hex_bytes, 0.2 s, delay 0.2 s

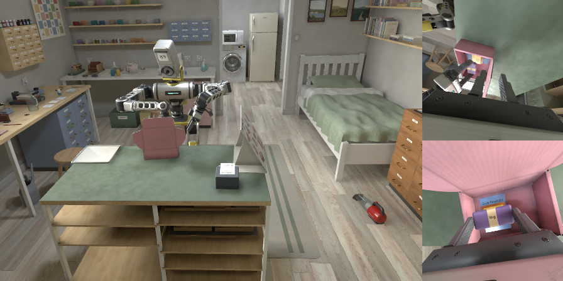R -307 785 1719, 5 90 -44, -99 0 -11, 84. L -152 683 1649, -50 87 -3, 12 3 -99, 30. Base. Camera 1704, -1 42 91, 100 3 0

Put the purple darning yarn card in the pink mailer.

78F80690C800800800432800800800800800800BAB800800800
